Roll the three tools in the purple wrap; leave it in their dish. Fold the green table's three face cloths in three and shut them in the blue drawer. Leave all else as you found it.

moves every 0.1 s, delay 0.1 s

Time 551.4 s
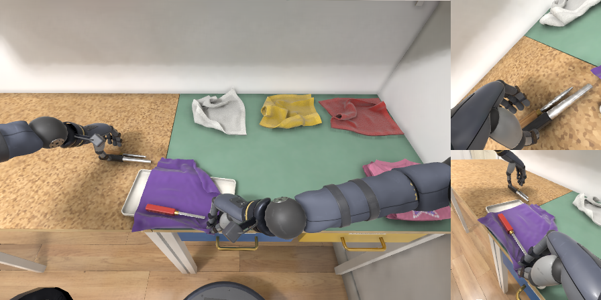C552 R494642290460588477450500587000t514540625i521550625m504548626r487547622l472549609e604581289 L410645352501600501481501402044t515482624i521424625m504424626r487423621l473421609e371559266 E505552

L500507500
L501506500
L500505500
L500503500
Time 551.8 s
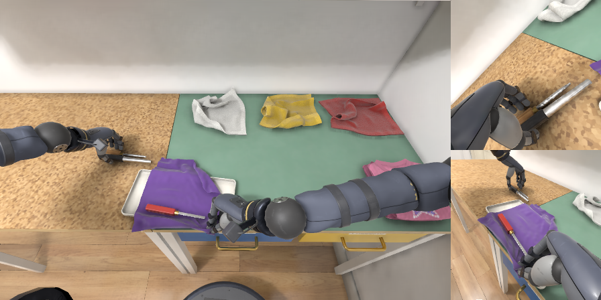C552 R494642290460588477450500587000t514540625i521550625m504548626r487547622l472549609e604581289 L410648352501600501481501402044t515482624i521424625m504424626r487423621l473421609e371560267 E505552

L500502500
hold
hold
hold
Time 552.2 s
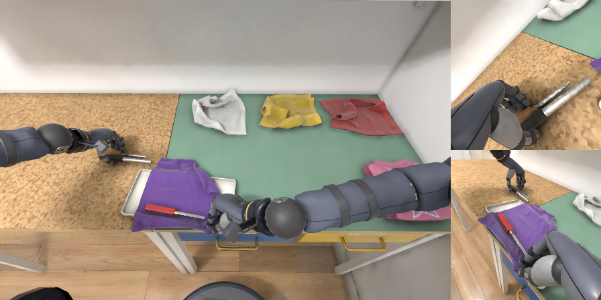C552 R494642290460588477450500587000t514540625i521550625m504548626r487547622l472549609e604581289 L410649352500600501481501402044t515482624i521424625m504424626r487423621l473421609e372560268 E505552

Lt500494500i500505500m500506500r500505500l500505500
hold
Lt500494500i500505500m500506500r500505500l500505500
Lt500499500i500505500m500506500r500504500l500505500
Li500501500m500501500r500506500l500506500
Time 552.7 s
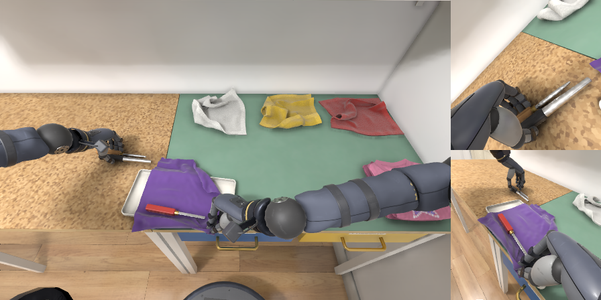C552 R494642290460588477450500587000t514540625i521550625m504548626r487547622l472549609e604581289 L410649352500600501481501402033t515478625i521429626m504430626r487429621l472428609e372560267 E505552

Lt501492498i500503499m500502499r500505500l500505500
Lt502480495i500507498m500503498
Lt502472491i500513496m500507497r500503499
Lt502472491i500514496r501504499
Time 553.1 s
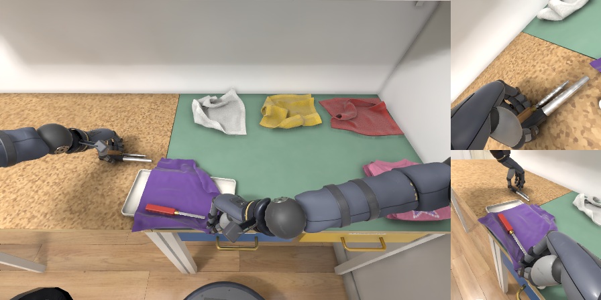C552 R494642290460588476450500587000t514540625i521550625m504548626r487547622l472549609e604581289 L409649352500600501481501402031t516476624i521429625m504431625r487432622l472433609e372560267 E505552

Li500515496m501508497l500501500
Lt501473491
Li499515496r500504499
hold
hold
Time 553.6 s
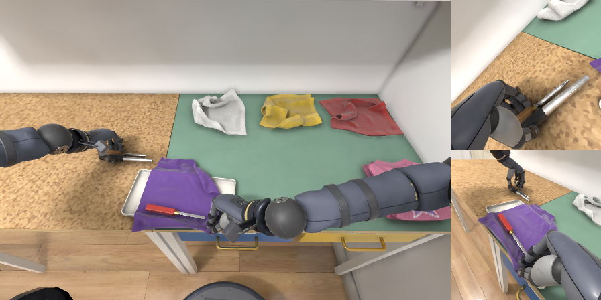C552 R494642290460588476450500587000t514540625i521550625m504548626r487547622l472549609e604581289 L409649352500600501481501402030t516475624i521430625m504431625r488432621l472434609e372560267 E505552

hold
Lt500473491
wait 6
Lt500473491
hold
hold
hold
Lm500508498
Lt499473491
Lr501505499
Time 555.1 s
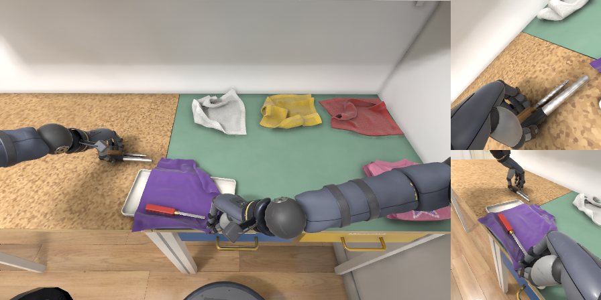C552 R494642290460588476450500587000t514540625i521550625m504548626r487547622l472549609e604581289 L410649352500600501481501402030t516475624i521429625m504431625r487433621l472434609e372560267 E505552

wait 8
Lr500505498
hold
hold
hold
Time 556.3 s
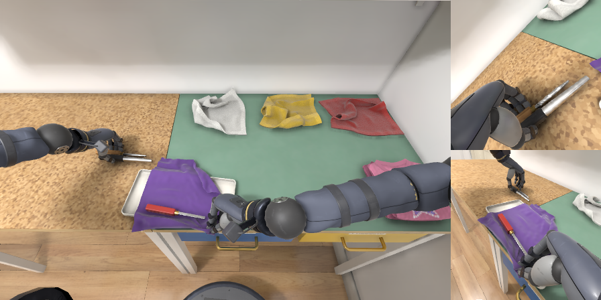C552 R494642290460588476450500587000t514540625i521550625m504548626r487547622l472549609e604581289 L410649352500600501481501402030t515475624i521429625m504431626r487432621l472434609e372560267 E505552

Lr501504499
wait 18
Lr500505499
hold
hold
Lr500505498
hold
hold
hold
Lr501504499
hold
L500498500
L500493500
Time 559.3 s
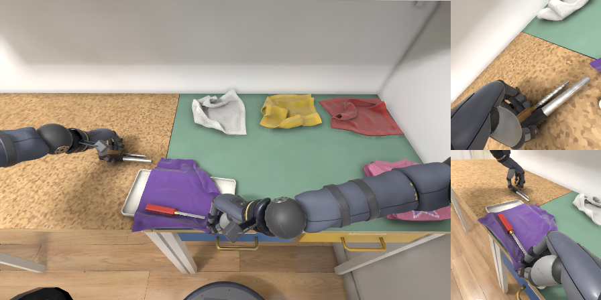C552 R494642290460588476450500587000t514540625i521550625m504548626r487547622l472549609e604581289 L409649352500600501481501402030t515475624i521429625m504431626r488432621l472434609e372560267 E505552

L500487500
L501485499
L503487498t501474492i500515497
L508489494
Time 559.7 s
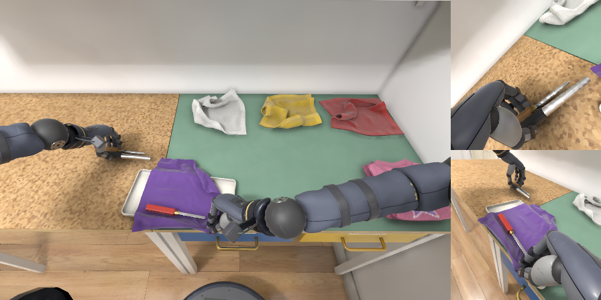C552 R494642290460588476450500587000t514540625i521550625m504548626r487547622l472549609e604581289 L410644352500600501481501402030t515475624i521429625m504431626r488432621l472434609e371558265 E505552

L516489489
L525489482
L532491476m500508497
L536492474
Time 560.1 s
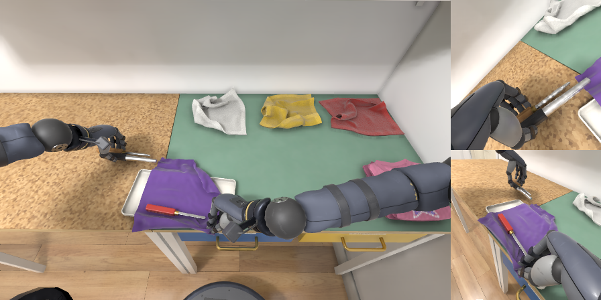C552 R494642290460588476450500587000t514540625i521550625m504548626r487547622l472549609e604581289 L420639345500600501481501402030t515476624i521430626m504431626r488432621l472434609e370558262 E505552

L537494474
L535497476
L533499477e505501511
L533500477r500504499
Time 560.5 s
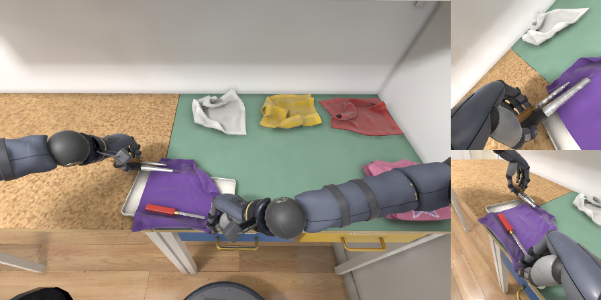C552 R494642290460588476450500587000t514540625i521550625m504548626r487547622l472549609e604581289 L435638334500600501481501402030t515476624i521430626m504431625r488432621l472434609e370559264 E505552

L535500477
L536502476
L535503477
L532503479
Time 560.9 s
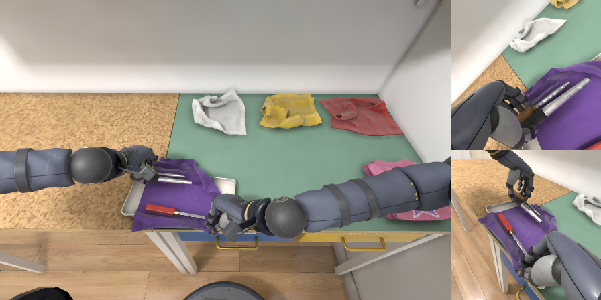C552 R494642290460588477450500587000t514540625i521550625m504548626r487547622l472549609e604581289 L451639324500600501481501402030t515476624i521430626m504431625r487432621l472434609e374562272 E505552

L529503481
L525503484
L519504488e513507517
L512505493e510504512
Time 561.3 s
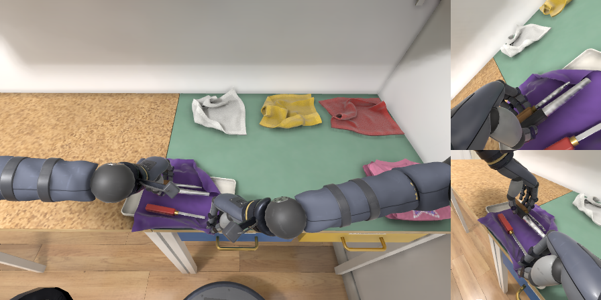C552 R494642290460588477450500587000t514540625i521550625m504548626r487547622l472549609e604581289 L461640317500600501481501402030t515476624i521430626m504431625r487432621l472434609e380567281 E505552

L507507497
L503510498
L502511498i500515496
L501507499
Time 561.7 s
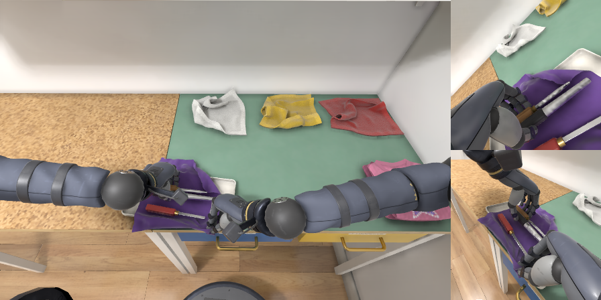C552 R494642290460588476450500587000t514540625i521550625m504548626r487547622l472549609e604581289 L464645316500600501481501402030t515476624i521430626m504431625r487432621l472434609e382570283 E505552

hold
L500499500
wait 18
Lt502473492
hold
hold
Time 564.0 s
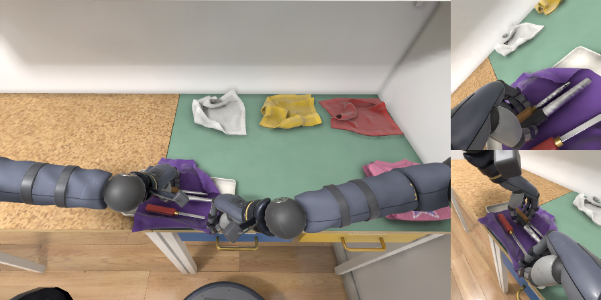C552 R494642290460588476450500587000t514540625i521550625m504548626r487547622l472549609e604581289 L464645316500600501481501402030t515476624i522430626m504431625r487432621l472434609e382570283 E505552

hold
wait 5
L500501500
L501503500
L501504500
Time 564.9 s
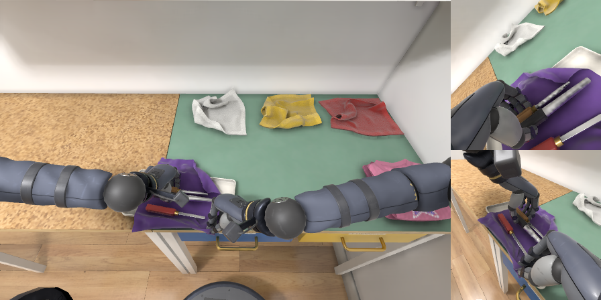C552 R494642290460588476450500587000t514540625i521550625m504548626r487547622l472549609e604581289 L464646316500600501481501402030t515476624i522430626m504431625r487432621l472434609e383570283 E505552

L501504499
L501504499
L501503499m501507498
Lt501473491
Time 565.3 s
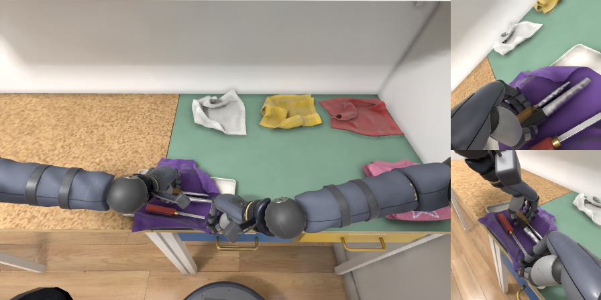C552 R494642290460588476450500587000t514540625i521550625m504548626r487547622l472549609e604581289 L464648316500600501481501402030t515476624i522430626m504431625r487432621l472434609e383572284 E505552

L500500500i499515495
hold
hold
Lt501474492i499514496
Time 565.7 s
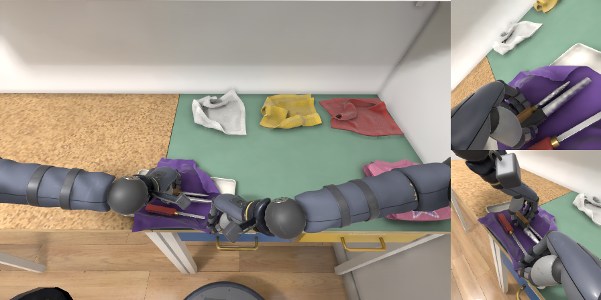C552 R494642290460588476450500587000t514540625i521550625m504548626r487547622l472549609e604581289 L464648316500600501481501402030t515476624i521430625m504431626r487432621l472434609e383572284 E505552

Lt500487497i500507499m500504499r500502500
Lt500501500i501500500m500499500r500499500
Lt500502500i500499500m500498500r500498500l500498500
Lt500502500i500497500m500497500r500497500l500496500
